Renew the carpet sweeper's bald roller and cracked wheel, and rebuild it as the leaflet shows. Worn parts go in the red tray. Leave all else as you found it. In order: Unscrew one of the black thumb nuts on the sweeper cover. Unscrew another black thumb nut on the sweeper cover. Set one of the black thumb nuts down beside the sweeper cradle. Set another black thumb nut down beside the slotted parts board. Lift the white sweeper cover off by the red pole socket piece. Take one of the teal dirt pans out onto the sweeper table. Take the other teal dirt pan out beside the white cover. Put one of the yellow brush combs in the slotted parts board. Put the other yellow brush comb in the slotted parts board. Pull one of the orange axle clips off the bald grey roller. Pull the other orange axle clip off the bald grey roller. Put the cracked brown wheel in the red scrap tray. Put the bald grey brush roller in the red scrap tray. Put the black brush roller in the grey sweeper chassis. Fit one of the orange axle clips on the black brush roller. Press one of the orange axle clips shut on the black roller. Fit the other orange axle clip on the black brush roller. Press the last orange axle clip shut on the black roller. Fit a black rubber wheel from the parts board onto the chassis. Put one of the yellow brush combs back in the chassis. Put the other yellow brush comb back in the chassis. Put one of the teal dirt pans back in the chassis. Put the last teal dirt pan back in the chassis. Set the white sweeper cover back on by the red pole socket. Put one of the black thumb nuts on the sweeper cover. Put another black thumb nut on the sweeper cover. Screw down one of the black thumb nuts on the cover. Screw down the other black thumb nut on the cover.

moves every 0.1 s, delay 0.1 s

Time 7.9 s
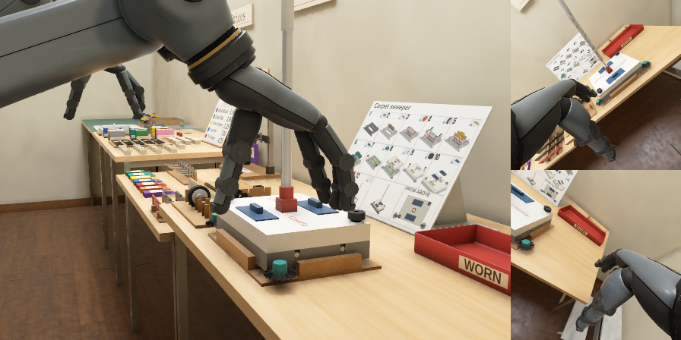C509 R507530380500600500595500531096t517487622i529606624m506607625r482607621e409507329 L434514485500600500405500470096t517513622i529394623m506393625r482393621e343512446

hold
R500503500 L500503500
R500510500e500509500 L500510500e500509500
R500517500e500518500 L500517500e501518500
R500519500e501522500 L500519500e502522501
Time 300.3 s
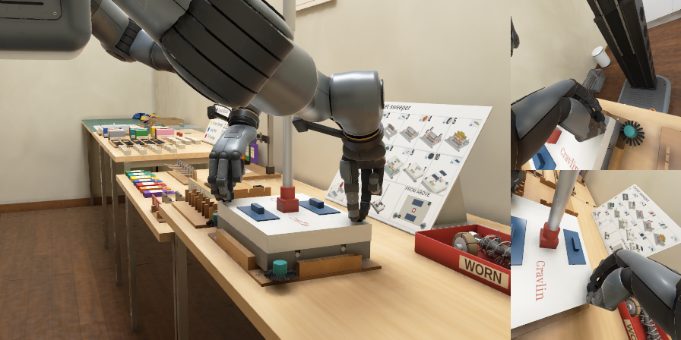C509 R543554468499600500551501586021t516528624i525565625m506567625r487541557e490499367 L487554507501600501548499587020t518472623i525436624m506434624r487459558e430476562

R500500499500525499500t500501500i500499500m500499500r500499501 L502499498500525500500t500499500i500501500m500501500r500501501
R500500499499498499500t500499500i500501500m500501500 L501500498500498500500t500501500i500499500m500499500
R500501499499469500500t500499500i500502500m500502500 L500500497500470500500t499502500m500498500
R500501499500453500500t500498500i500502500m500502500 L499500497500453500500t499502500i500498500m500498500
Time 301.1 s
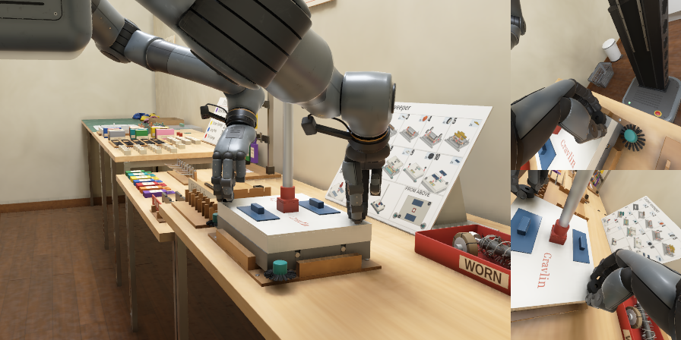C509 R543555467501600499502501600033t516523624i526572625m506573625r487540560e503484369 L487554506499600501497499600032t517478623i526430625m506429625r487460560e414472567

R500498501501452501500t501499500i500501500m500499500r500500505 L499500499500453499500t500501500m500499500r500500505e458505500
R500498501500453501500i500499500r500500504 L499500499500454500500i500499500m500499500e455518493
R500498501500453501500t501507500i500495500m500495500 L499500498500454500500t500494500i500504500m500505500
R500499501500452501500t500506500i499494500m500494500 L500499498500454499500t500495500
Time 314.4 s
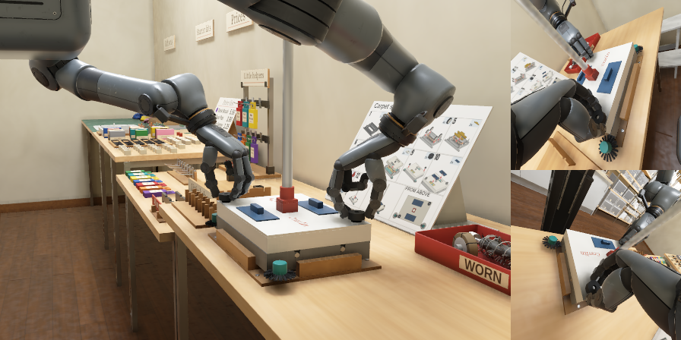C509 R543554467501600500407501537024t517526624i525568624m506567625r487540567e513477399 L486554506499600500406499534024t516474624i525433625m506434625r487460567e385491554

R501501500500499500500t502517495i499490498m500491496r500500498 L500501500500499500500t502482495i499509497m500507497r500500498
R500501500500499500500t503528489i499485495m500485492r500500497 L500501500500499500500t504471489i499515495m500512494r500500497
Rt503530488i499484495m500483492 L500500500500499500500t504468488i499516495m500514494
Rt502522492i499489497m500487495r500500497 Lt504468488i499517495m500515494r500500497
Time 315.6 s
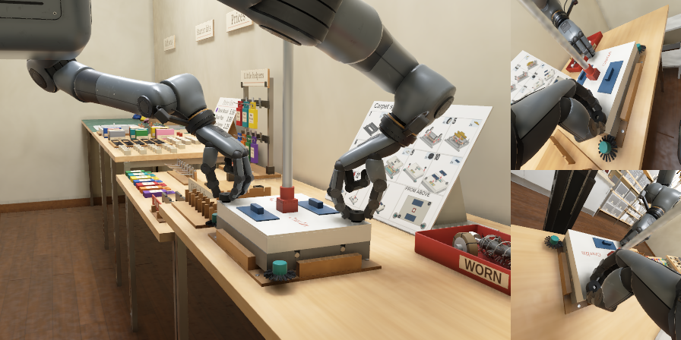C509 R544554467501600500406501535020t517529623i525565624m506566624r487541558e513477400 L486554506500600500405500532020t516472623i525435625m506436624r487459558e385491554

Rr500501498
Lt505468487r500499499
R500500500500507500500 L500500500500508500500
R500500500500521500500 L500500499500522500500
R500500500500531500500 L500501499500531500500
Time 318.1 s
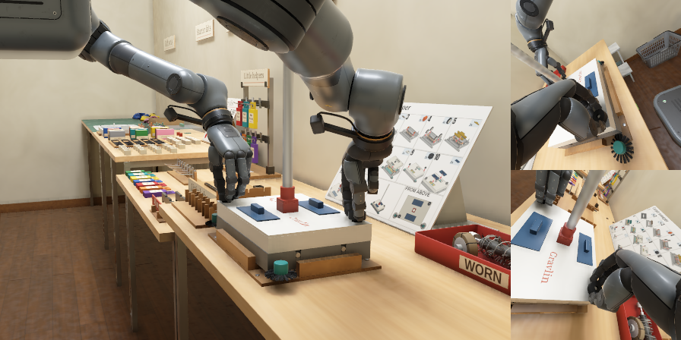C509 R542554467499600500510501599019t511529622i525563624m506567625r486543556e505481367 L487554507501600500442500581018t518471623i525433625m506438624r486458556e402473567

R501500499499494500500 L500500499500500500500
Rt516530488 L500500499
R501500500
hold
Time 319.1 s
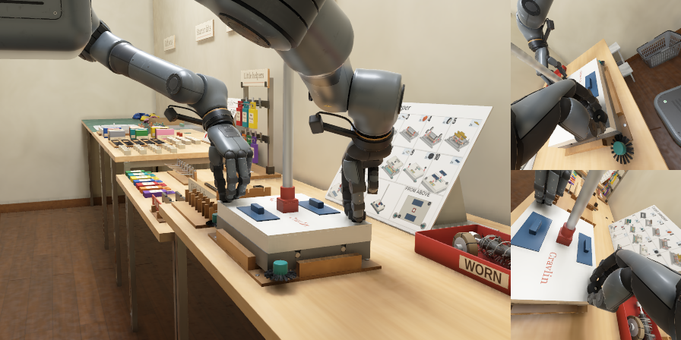C509 R542554467500600499507501600023t513526623i525564624m506568625r486543556e505480367 L487554507501600500441500581022t517473623i525432625m506437624r486458556e402473567

Rt501498500i500502500m500502500 L500500500t500502500i500498500m500497500
Rt502492500i501508500m500508500r500499503 Lt500507500i501493500m500490500r500501503
Rt502492500i501510500r500499505 Lt500509500m500489500r500501505
Rt502494500m500504499r500499505 Lt500506500m500492500r500501505
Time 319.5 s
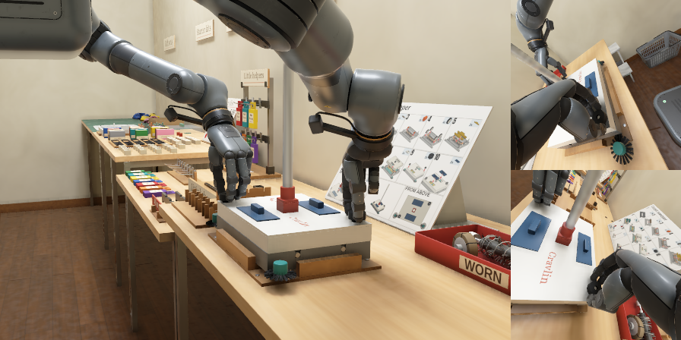C509 R542554467500600499508501600034t515522623i526570624m506573625r487543558e505480367 L487554506501600500442500581032t517478623i526428625m506430624r487458558e402473567

Rt501498500i500503500r500499505 Li500499500r500501506
Rm500499500r500499505 Lr500501505
Rr500499504 Lr500501504
R500494500r500499503 L500494500r500500503
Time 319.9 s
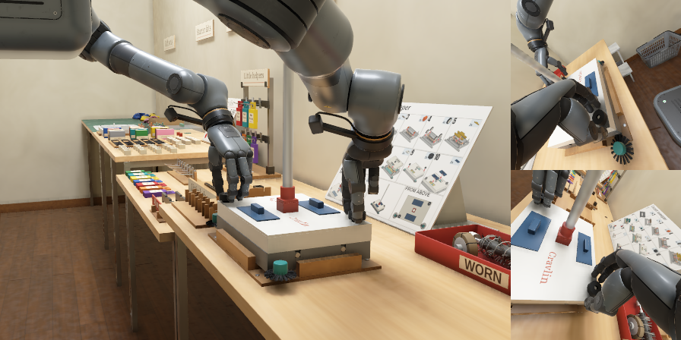C509 R542554467500600499508501600041t516518623i526576624m506575624r487541564e505480367 L487554507501600500442500581040t517482623i526425625m506425624r487460565e402473567

R500482500 L500483500
R499470497 L499474502
R498466489 L498468506500499500500
R496468477 L495469516500496501500
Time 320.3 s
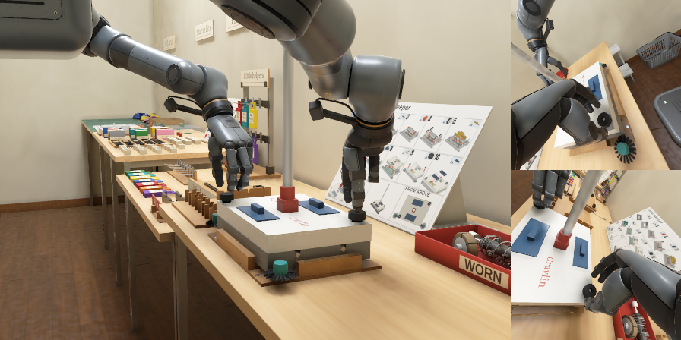C509 R542545466500600499508501600041t516518623i526576624m506575625r487540566e505475362 L487546507501600500441500581040t517482623i526425625m506425624r487459567e400466569

R494474463501501501500 L492474529500492501500
R492481453501502501500 L490480538500489501500
R491484450500502500500 L489482542500488501500
R492486454 L489485539500490501500
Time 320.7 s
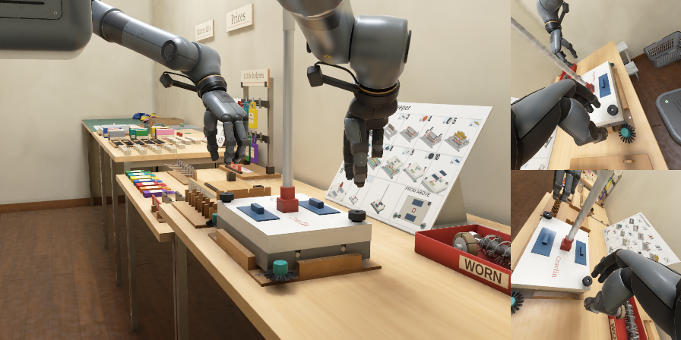C509 R540536452500600500510500600041t516518623i526576624m506575625r487540566e500467350 L484536519500600500433500574040t517482623i526425625m506425624r487459567e394453570

R494489463500501501500 L492489532500492500500
R496493475 L495493523500494500500
R498497489 L498497511
L500499503
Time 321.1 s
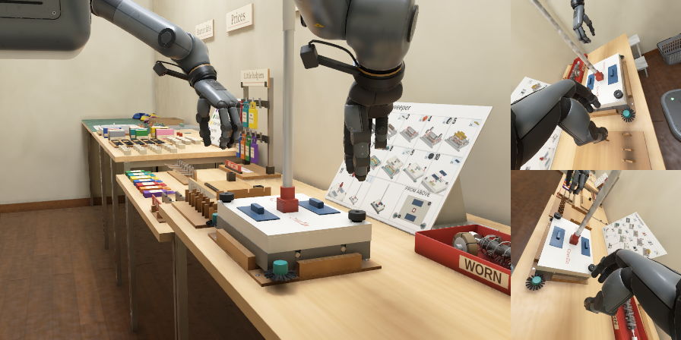C509 R537531435500600500511500599041t516518623i526576624m506575625r487540566e492455339 L480530533500600500424500565040t517482623i526425625m506425624r487459567e388437568

L501500500
hold
R500500500
hold
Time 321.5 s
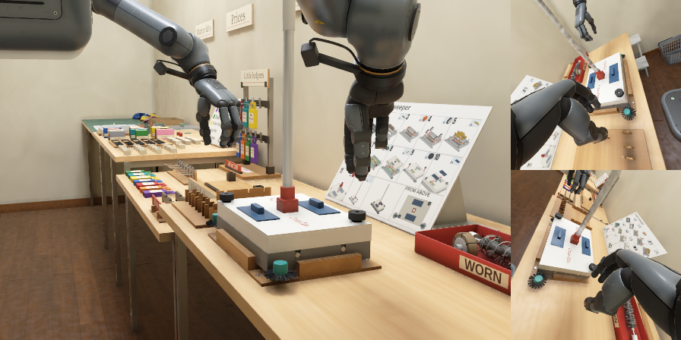C509 R537531435499600500511500599041t516518623i526576624m506575625r487540566e492455339 L480530533500600500424500565040t517482623i526425625m506425624r487459567e388438568

L499500499
hold
L499501500
hold
hold
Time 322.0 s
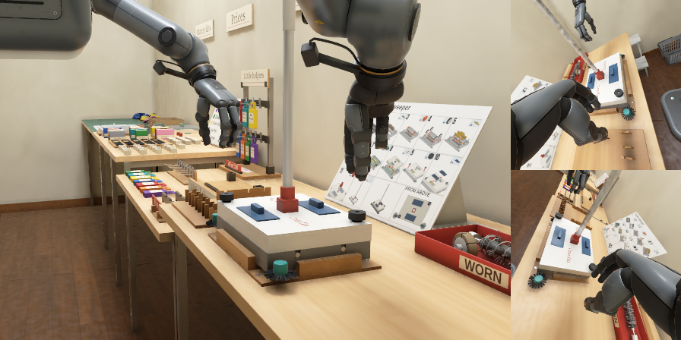C509 R538531435499600500511500599041t516518623i526576624m506575625r487540566e492455339 L480530533500600500424500565040t517482623i526425625m506425624r487459567e388437568

hold
hold
hold
hold
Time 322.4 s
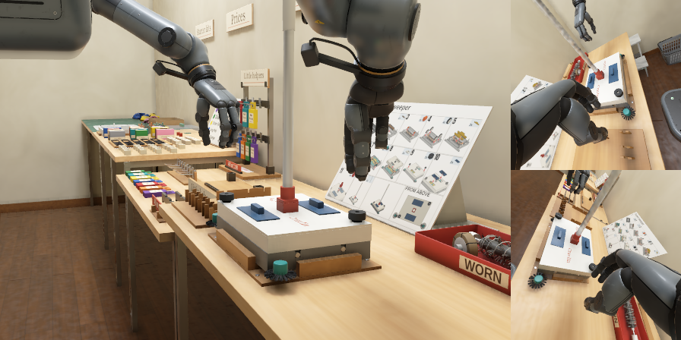C509 R538531435499600500511500599041t516518623i526576624m506575625r487540566e492455339 L480531533500600500424500565040t517482623i526425625m506425624r487459567e388437568

hold
hold
hold
hold
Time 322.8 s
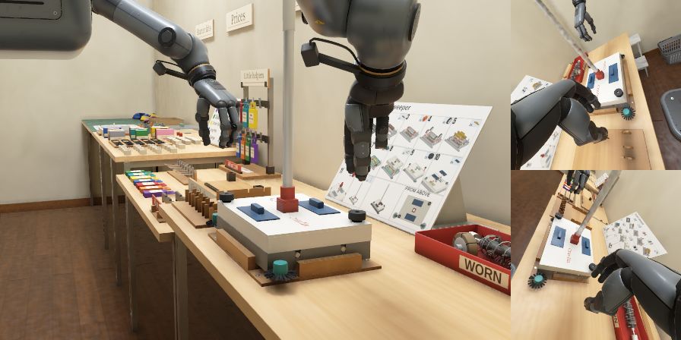C509 R538531435499600500511500599041t516518623i526576624m506575625r487540566e492455339 L480531533500600500424500565040t517482623i526425625m506425624r487459567e388437568

done
